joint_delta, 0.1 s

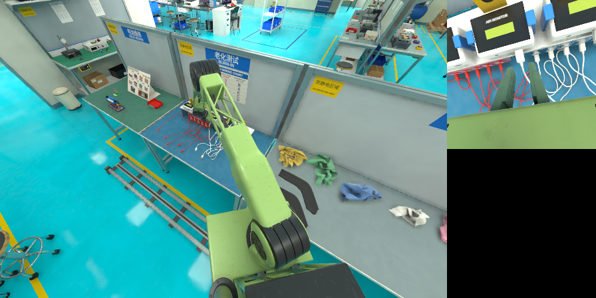R joints -13 69 81 114 -27 -65, 1058 122 172, 37 -34 -86, -69 -73 0, 26. Torso joints 974. Base. Head -10 52. Camera 14 182 1088, 61 -11 -79, -17 -99 0

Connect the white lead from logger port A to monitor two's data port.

R483481534483498536500 B500500500
